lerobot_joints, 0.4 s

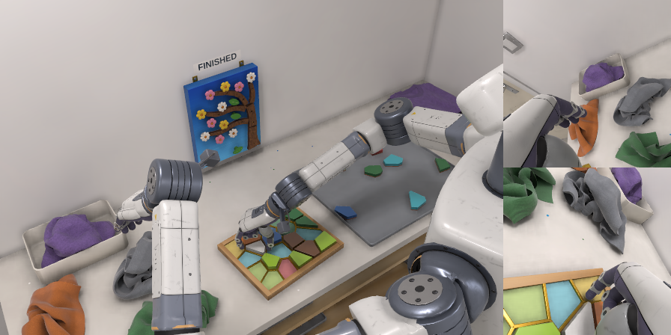R joints 69 26 -99 90 41 -46 53, 574 -18 35, -1 0 -100, 86 52 -1, 40, tips 15 9 125, 15 83 125, 7 44 63, -10 41 56, -22 42 51. L joints 67 53 -40 110 59 -97 40, 564 284 358, 0 0 -100, -100 0 0, 96, tips 15 12 123, 21 -106 124, 4 -106 125, -12 -107 122, -28 -104 102. Torso joints 748. Base. Camera 13 650 1028, 49 -59 -63, -79 -61 -5
{"right_j1.pos": 69.1, "right_j2.pos": 26.4, "right_j3.pos": -98.8, "right_j4.pos": 89.7, "right_j5.pos": 40.9, "right_j6.pos": -45.6, "right_j7.pos": 52.6, "right_grip.pos": 41, "right_thumb_x.pos": 14.8, "right_thumb_y.pos": 9.0, "right_thumb_z.pos": 124.5, "right_index_x.pos": 15.2, "right_index_y.pos": 83.1, "right_index_z.pos": 125.3, "right_middle_x.pos": 6.6, "right_middle_y.pos": 44.4, "right_middle_z.pos": 63.2, "right_ring_x.pos": -9.8, "right_ring_y.pos": 41.5, "right_ring_z.pos": 56.4, "right_little_x.pos": -22.0, "right_little_y.pos": 41.8, "right_little_z.pos": 51.0, "left_j1.pos": 66.5, "left_j2.pos": 53.3, "left_j3.pos": -39.7, "left_j4.pos": 110.2, "left_j5.pos": 59.1, "left_j6.pos": -96.7, "left_j7.pos": 39.8, "left_grip.pos": 100, "left_thumb_x.pos": 15.1, "left_thumb_y.pos": 12.0, "left_thumb_z.pos": 123.1, "left_index_x.pos": 21.1, "left_index_y.pos": -105.7, "left_index_z.pos": 124.2, "left_middle_x.pos": 4.0, "left_middle_y.pos": -106.2, "left_middle_z.pos": 125.3, "left_ring_x.pos": -12.5, "left_ring_y.pos": -106.9, "left_ring_z.pos": 121.5, "left_little_x.pos": -28.1, "left_little_y.pos": -104.4, "left_little_z.pos": 102.2, "t1.pos": 747.6, "forward.pos": 0.0, "left.pos": 0.0, "turn_left.pos": 0.0}

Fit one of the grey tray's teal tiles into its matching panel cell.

{"right_j1.pos": 70.3, "right_j2.pos": 27.5, "right_j3.pos": -98.3, "right_j4.pos": 91.6, "right_j5.pos": 41.9, "right_j6.pos": -46.8, "right_j7.pos": 52.3, "right_grip.pos": 40, "right_thumb_x.pos": 14.8, "right_thumb_y.pos": 10.0, "right_thumb_z.pos": 124.5, "right_index_x.pos": 15.1, "right_index_y.pos": 83.4, "right_index_z.pos": 125.3, "right_middle_x.pos": 6.6, "right_middle_y.pos": 43.2, "right_middle_z.pos": 73.6, "right_ring_x.pos": -9.8, "right_ring_y.pos": 40.8, "right_ring_z.pos": 62.0, "right_little_x.pos": -21.1, "right_little_y.pos": 39.9, "right_little_z.pos": 57.4, "left_j1.pos": 66.5, "left_j2.pos": 53.3, "left_j3.pos": -39.7, "left_j4.pos": 110.3, "left_j5.pos": 59.1, "left_j6.pos": -96.8, "left_j7.pos": 39.8, "left_grip.pos": 100, "left_thumb_x.pos": 15.1, "left_thumb_y.pos": 12.0, "left_thumb_z.pos": 123.1, "left_index_x.pos": 21.1, "left_index_y.pos": -105.7, "left_index_z.pos": 124.2, "left_middle_x.pos": 4.0, "left_middle_y.pos": -106.2, "left_middle_z.pos": 125.3, "left_ring_x.pos": -12.5, "left_ring_y.pos": -106.9, "left_ring_z.pos": 121.5, "left_little_x.pos": -28.1, "left_little_y.pos": -104.4, "left_little_z.pos": 102.2, "t1.pos": 747.6, "forward.pos": 0.0, "left.pos": -0.1, "turn_left.pos": 0.0}
